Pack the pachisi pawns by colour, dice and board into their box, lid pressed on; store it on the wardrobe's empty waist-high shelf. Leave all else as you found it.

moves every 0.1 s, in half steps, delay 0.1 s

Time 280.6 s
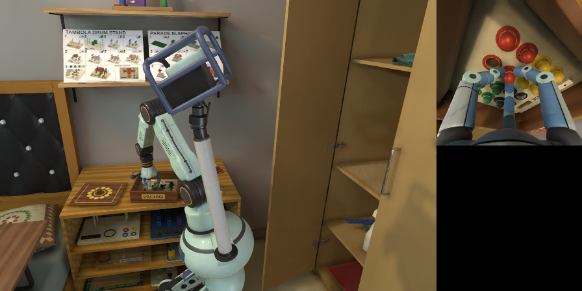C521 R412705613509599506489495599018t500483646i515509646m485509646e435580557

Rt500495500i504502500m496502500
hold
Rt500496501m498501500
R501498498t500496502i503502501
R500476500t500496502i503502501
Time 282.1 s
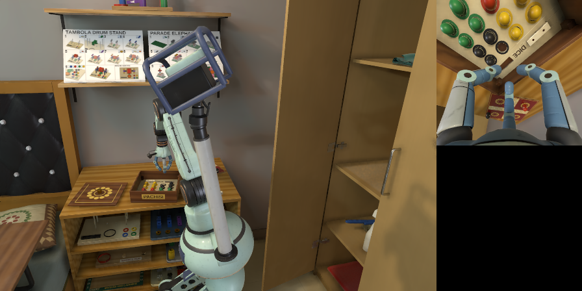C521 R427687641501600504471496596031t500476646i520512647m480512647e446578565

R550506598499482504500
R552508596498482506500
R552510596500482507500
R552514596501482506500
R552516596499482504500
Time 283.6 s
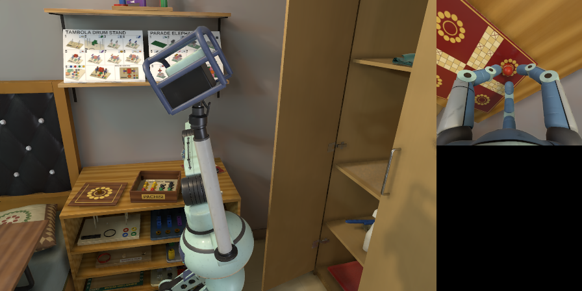C521 R458699697488599498439494579031t500476646i520512647m480512647e469630612

R501510503
R501522503
R501528503
R500526500t500505500i495497500m505497500
R500518500
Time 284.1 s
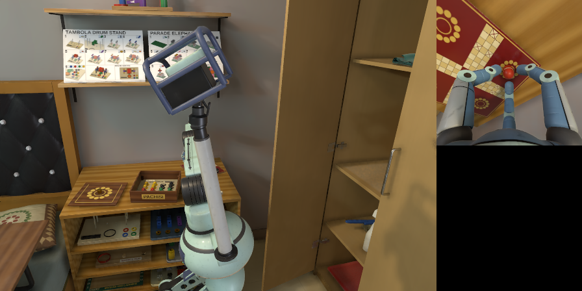C521 R458704698488599498439494579031t500476646i520512647m480512647e469632613

R500510500
R500504500t500501500i498499499m502499499
Rt500505498i493496497m507496497
Rt500503500i499499500m501500500
Rt500504499i495497498m505497498
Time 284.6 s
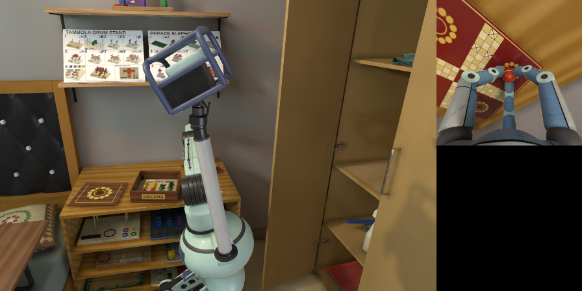C521 R458705698488599498439494579019t500481646i515508646m485508646e469633613

R500496500t500507497i490494495m510494495
R500476500t500509496i487492493m513492493
R498452496t500507496i490494494m511494494
R488442475500492500500t500506497i491495495m509495495
R477442451500484500500i492496496m508496496
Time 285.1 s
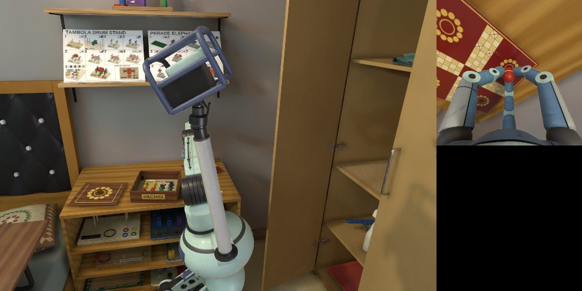C521 R457699697488599498439494579017t500482646i514508646m486508646e469631612

R465454429500476500500m509495496
R457468412500472500500t500508497i490495496m510495495
R456478404498470499500i490494495
R456480404498470499500
R455484405498470499500t500507497i491494495
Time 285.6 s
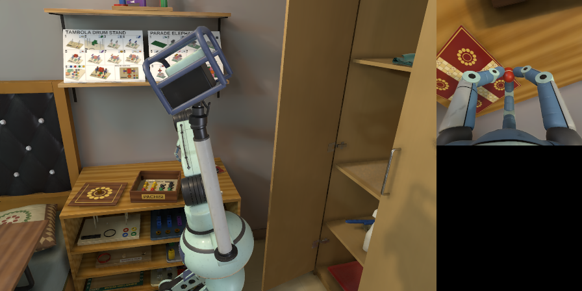C521 R446689673489599496420493560017t500482646i514508646m486508646e459598594

R455484405498470499500
R454486403497470501500t500506497i492495496m509495496
R454488403497470501500i492496496m508495496
R455490405498470499500
R455492405498468499500
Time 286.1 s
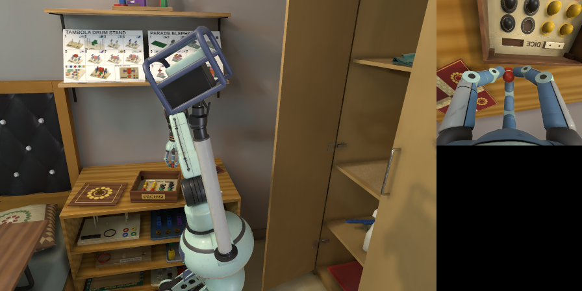C521 R435685650490599493408494538017t500482646i514508646m486508646e453585580

R455496405497468501500
R455498405499470502500
R453498404500470500500t500507497i492495495m509495495
R453500404498468499500
R455504405498468499500
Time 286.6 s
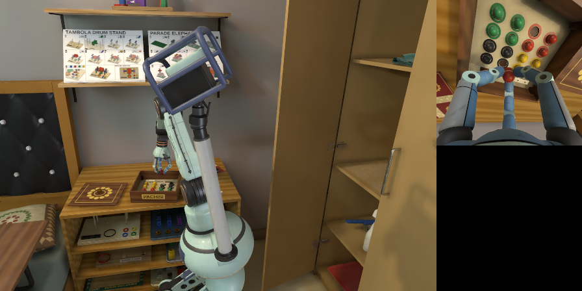C521 R422685624493599491401494510017t500482646i514508646m486507646e448576562

R456508411497470501500i491495496m510495495
R465520429499476502500t500508496i490494495m511494494
R476534449499484502500
R487546472498492499500
R493552488
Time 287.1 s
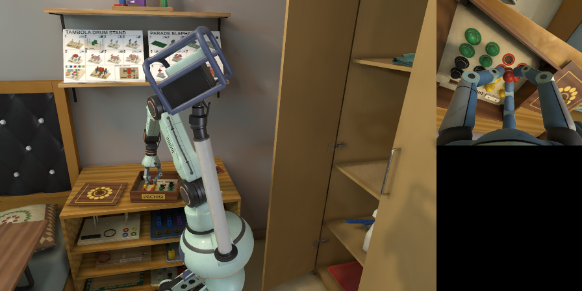C521 R413690605495599489401494488017t500482646i514508645m486508646e444573551

R498550496t500509496i489493494m512494494
R501542498
R503526499i488493494m512493493
hold
hold
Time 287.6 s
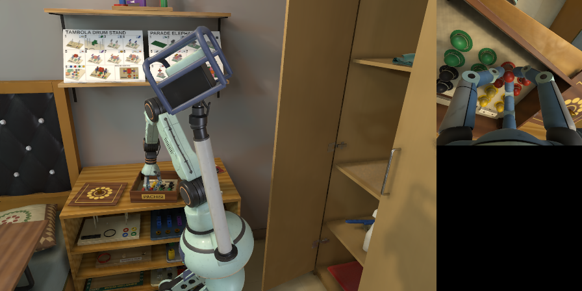C521 R413701604496599489401494488017t500482646i514507645m487508646e440577556

hold
R499510502
R496522502
R496522502
R499516502t500507498i492495496m509495496
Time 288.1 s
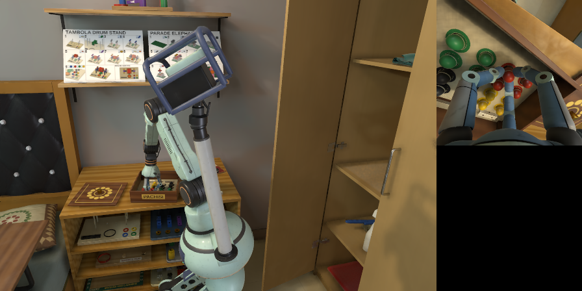C521 R412704604496599488401494488017t500482646i514507646m487507646e439578557

R501510498t500502499i497498499m503498499
Rt500499500i501501500m499501500
R500502500t500497500i503502500m497502500
Rt500496500i503502500m497502500
hold
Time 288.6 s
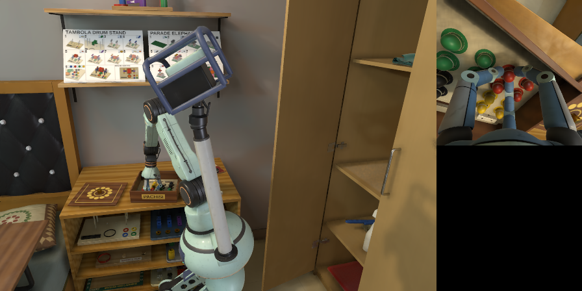C521 R412705604496599489401494488021t500481646i516509646m485509646e438579558

Rt500496500m497501500
R500498500
R500476500
R502450501t500500501i502501500m497502501
R507430504t500500501
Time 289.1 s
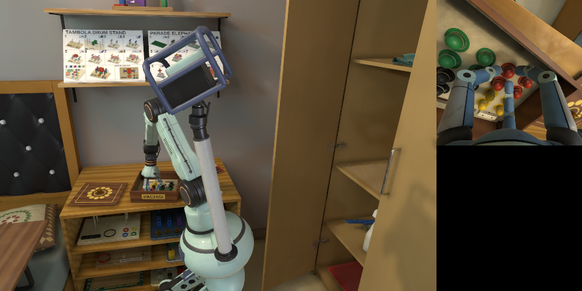C521 R412702604496599489401494488027t500476646i518510646m482510646e439578557

R517426514i503502501
R542444535500508500500i502501500
R565468555503516499500m499501500
R579484566502520497500i501501500
R581494566502520497500
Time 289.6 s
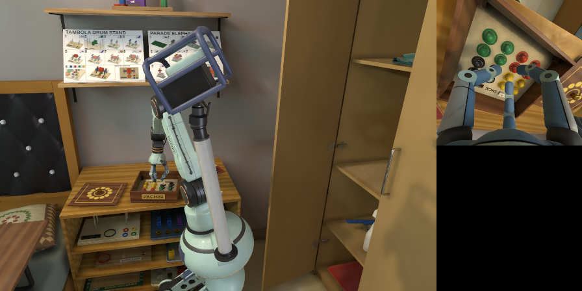C521 R423687613495599490400494495031t500477646i520511646m480512646e447572553

R585498568502520497500
R585498568502520497500
R585500568505520496500
R583502567505518496500
R581504566502518497500
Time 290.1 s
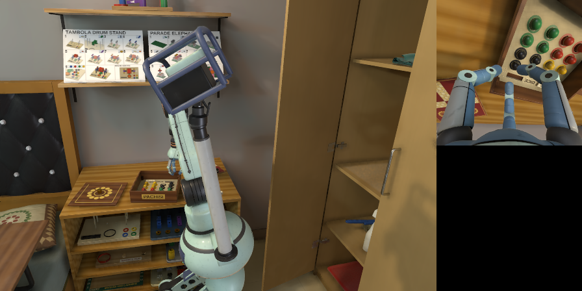C521 R446687631496600493401497514032t500477646i521512646m479512646e454574564

R580506567502518497500
R582508568505518496500
R583508567505518496500
R582508564502520497500
R581510566502520497500
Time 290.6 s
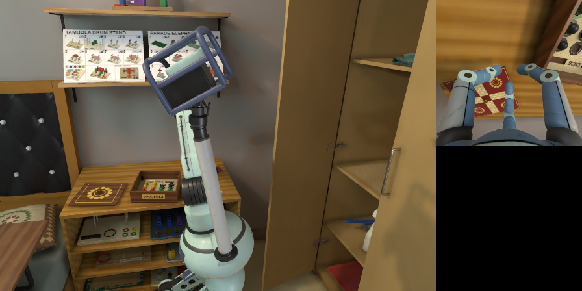C521 R468688649497600496405498531032t500477646i521512646m479512646e463580577

R583512567504518498500
R583512567504518498500
R581514566504518498500
R580516564505518496500
R578516563505516496500
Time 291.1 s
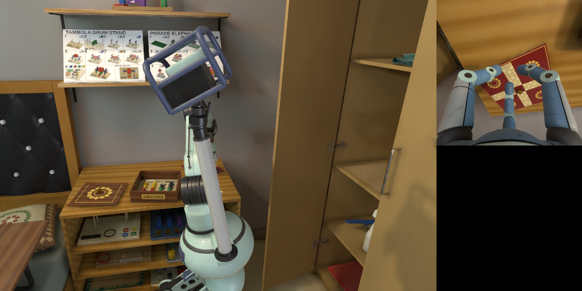C521 R493692669499600499412499548032t500477646i521512646m479512646e477593593

R571520559502516497500
R547530538501510498500
R520534518503504499500
R506522506
hold
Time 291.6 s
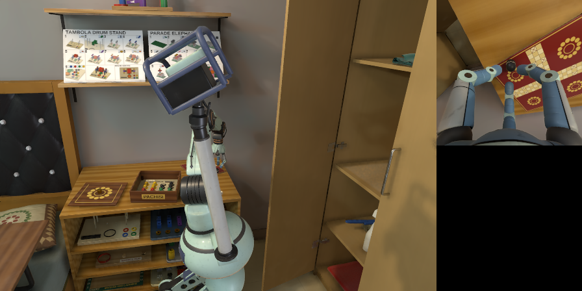C521 R504698678500600500416500555032t500477646i521512646m479512646e484602600

hold
hold
R495510497
R490522493
R493528496
R498526496t500505500i496498500m504498500
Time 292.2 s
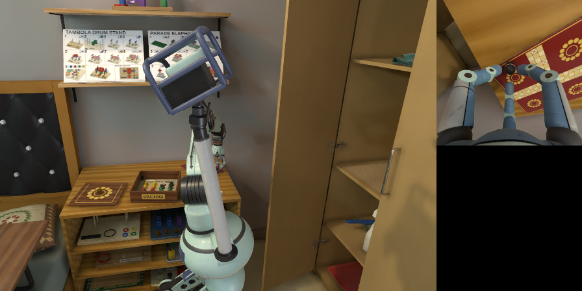C521 R503701677500600500416500555032t500477646i521512646m479512646e483603601

R500520500
R500512500t500505500i496498500m504498500
Rt500501500i499499500m501499500
Rt500505498i493496497m507496497
Rt500501500i498498500m502499500
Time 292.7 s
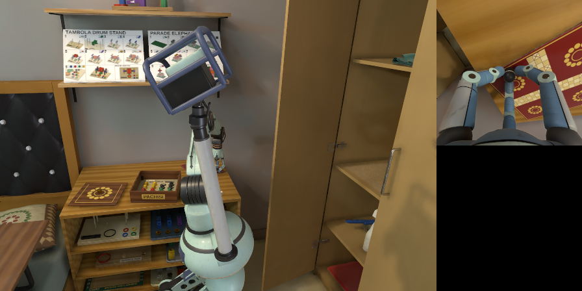C521 R503705677500600500416500555023t500482646i517510646m483510646e483605602

Rt500505498i494497497m506497497
R500496500t500509497i489494495m510494495
R500476500t500511494i486492492m514492492
R497454498t500509496i488493494m512493494
R476442486t500508496i490494494m511494494
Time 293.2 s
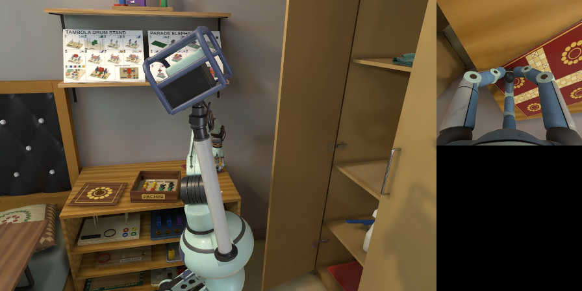C521 R502702677500600500416500555017t500484646i514509645m485509645e483604601

R453442474t500507497i490494495m510494495
R431452459
R419466452
R414476448i491494495
R412480449
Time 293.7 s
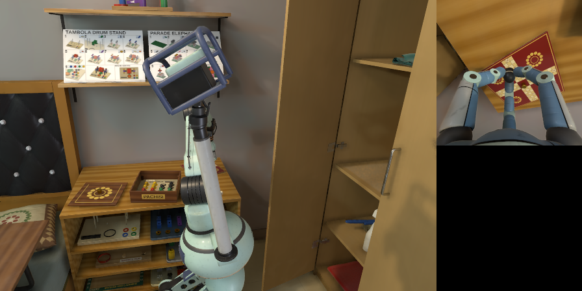C521 R486690668500600501416500555017t500484646i514508645m485508645e475591591

R412482449
R410484448
R413488447
R413490450
R410492448i491495496m509495496
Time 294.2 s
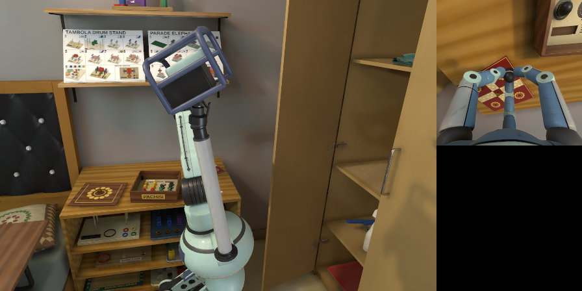C521 R460685652500600501416500555017t500484646i514508645m485508645e460580576

R408494447
R410496448
R410500448
R411504446t500507497
R416508449t500506497i492495496m508495496
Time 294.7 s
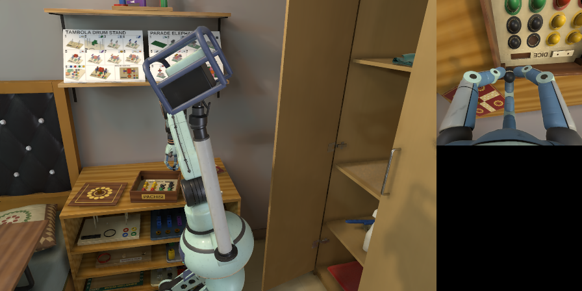C521 R438685639500600501416500555017t500484646i515509646m485509646e452577567

R431522459
R454536472
R474546485
R488550492
R497548498
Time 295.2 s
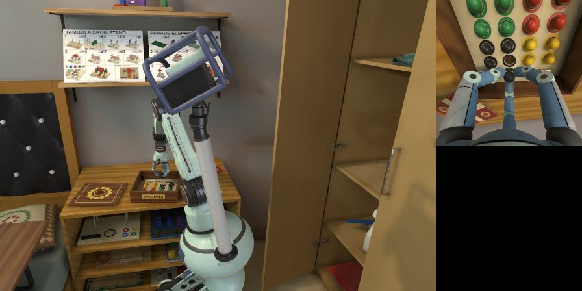C521 R424693631500600501416500555017t500484646i515508646m485508646e445578564

R500542500
R500526500
hold
hold
Rt500507497i491495495m509494495
R502502501
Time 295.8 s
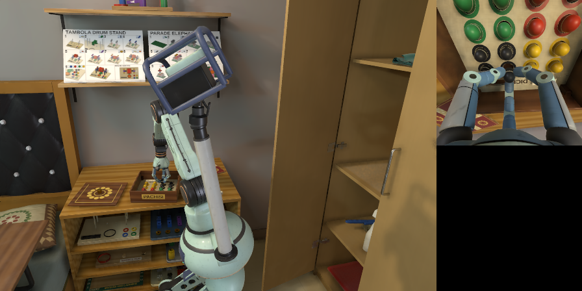C521 R424701631500600500416500555017t500484646i515508646m485508646e443582568

R503512499
R506520499
R503522499
R500518500t500506498i493496497m507496497
R500510500t500502499i498499499m503499499
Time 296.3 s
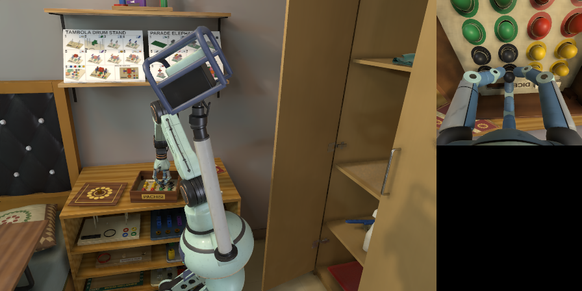C521 R425704631500600500416500555017t500484646i514508645m485508645e442583569

R500504500t500499500i501501500m499501500
Rt500497500i503502500m497502500
Rt500495500i503502500m496502500
Rt500496500
Rt500497500
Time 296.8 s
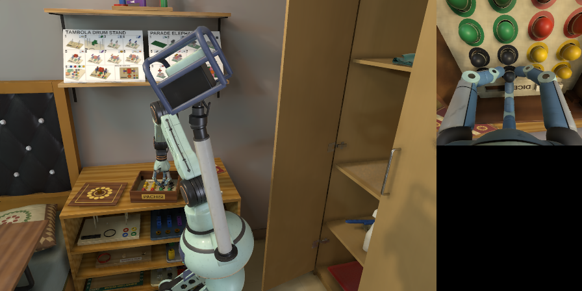C521 R424705631500600500416500555024t500480646i517510646m482510646e442584570

R500496500
R500476500t500499500
R502452501t500499500i501500500
R506432499t500498500i502501500m499501500
R518426495500502500500t500496501i504502501m497502501
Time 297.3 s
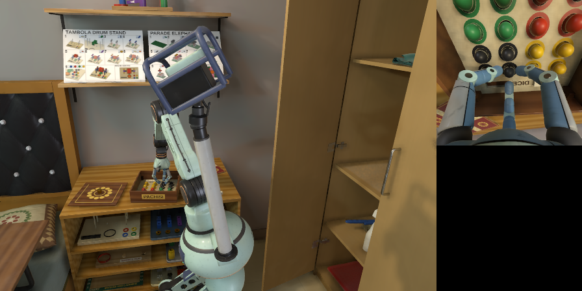C521 R425700631500600500416500555027t500478646i518511646m481511646e443581568

R545438489498512499500i504502501
R574460482498522499500
R592480477500528500500m498501500
R599492474500528500500t500499500
R604500473498528499500
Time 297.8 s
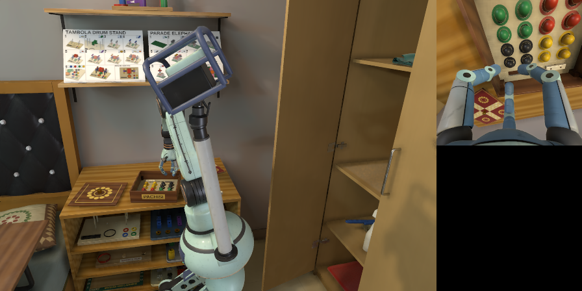C521 R439687627499600500425499566035t500474647i522513647m478513647e452573558

R603504475498528499500
R600508475499526497500
R601510473499526497500
R601516473501526498500
R603518475501526498500
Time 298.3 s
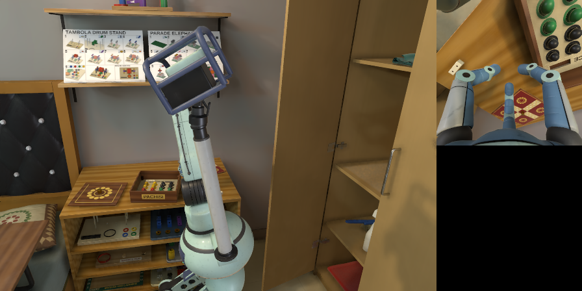C521 R469688619499600500446500584036t500474647i522513647m477513647e463568555

R601522473498526499500
R599524474498524499500
R592526477499524497500
R584530478499522497500
R557536487499514497500
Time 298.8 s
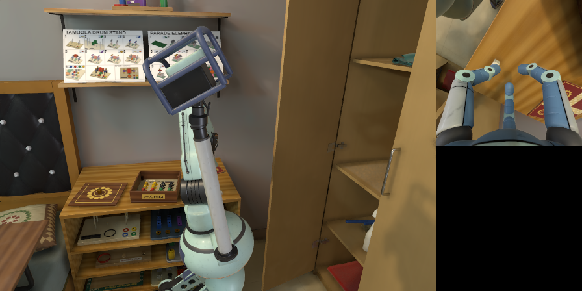C521 R493694613499600500465500594037t500474647i522513647m477513647e471568558

R526538493
R507524497
hold
R500500500
hold
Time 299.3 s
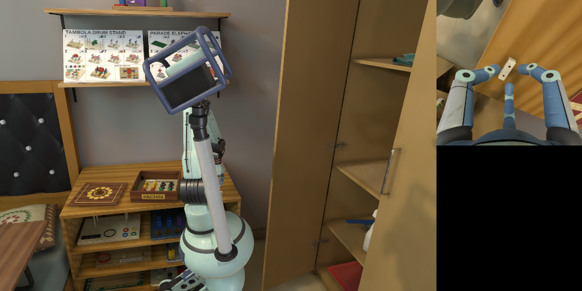C521 R501701611500600500470500596037t500474647i522513647m477513647e476570563

R501502503
R502514504
R501528506
R501534506
R501530503
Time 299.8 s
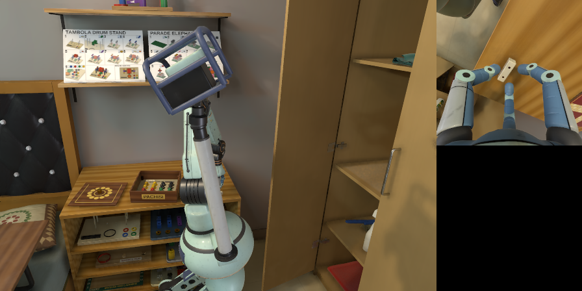C521 R501704612500600500470500596037t500474647i522513647m477513647e476571566

R500518500
hold
hold
Rt500505500i495497500m504497500
hold
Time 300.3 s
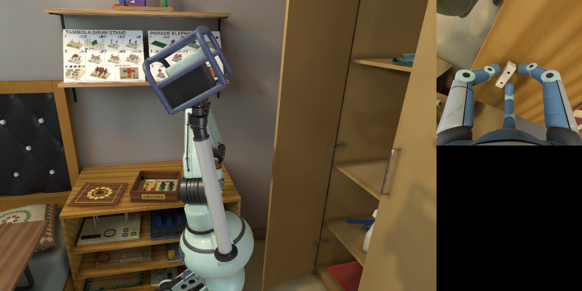C521 R501708612500600500470500596036t500474647i522513647m477513647e477573570

Rt500505500m504498500
Rt500505500i496497500m505498500
Rt500501499i498499499m502499499
Rt500504498i494497497m506497497
Rt500504498i494497497
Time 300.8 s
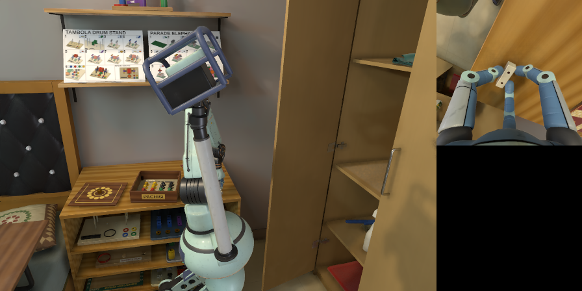C521 R501708612500600500470500596024t500480646i517510647m483510646e477573570

Ri496497498m504497498
Rt500504499i499497500m501498500
hold
Rm500498500
R500496500m500497500
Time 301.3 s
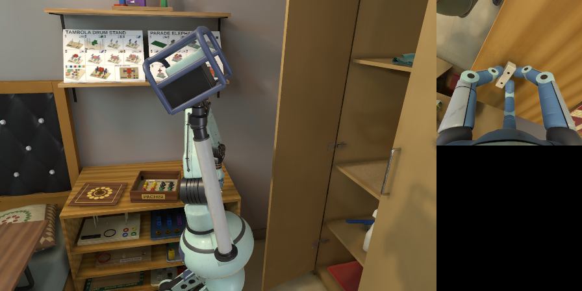C521 R501708612500600500470500596020t500480646i514509646m485510645e477573570

R500474500
R497450501
R485432505502500501500t500505498i500496499
R467428514503504502500
R440442525504508501500
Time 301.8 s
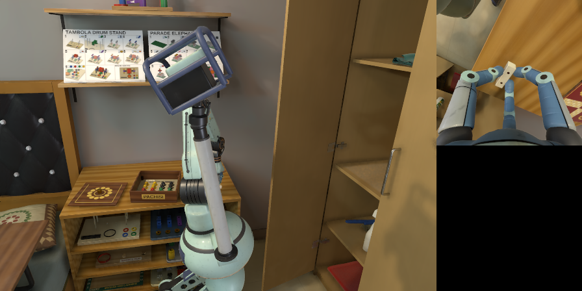C521 R499696613500600501471499596020t500480646i514509646m485509646e475569562

R418458534507510500500
R406470537509510501500
R403474539511512502500
R403480539511512502500
R400484539511512502500
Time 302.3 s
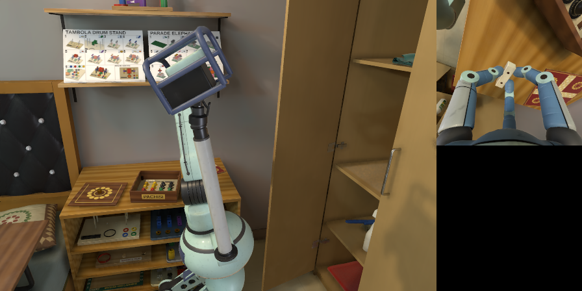C521 R476686622501600509481492598019t500480646i514508646m485509646e465567553

R400488539509512504500t500504498i501497499m499497499
R401492540511510505500
R400498542512510503500
R401502540511512502500
R400506539511512502500
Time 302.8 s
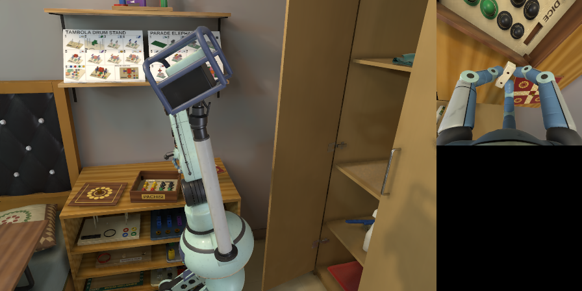C521 R449684633501598518491482598020t500480646i514508645m485509645e456569553

R409514536509510504500
R432528527508508503500
R457542517
R479552510503502502500
R492554504
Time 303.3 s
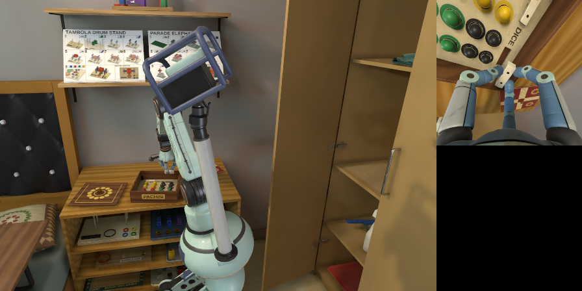C521 R431691641502597524499476597020t500480646i514508645m485509645e447575560

R500552500
R501544498
R501526498
hold
hold
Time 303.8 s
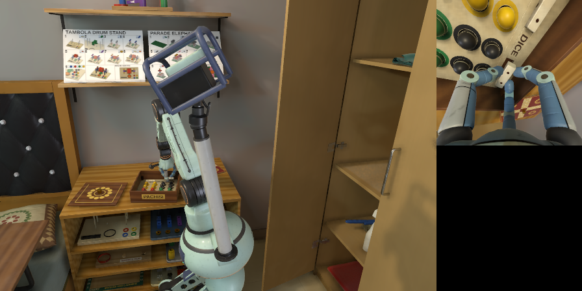C521 R430702641501597525499475597020t500480646i514508645m485509645e444580566

hold
R500506500499500497500
R499510502
R499512502499502497500
R500510500
R501508498500500500500
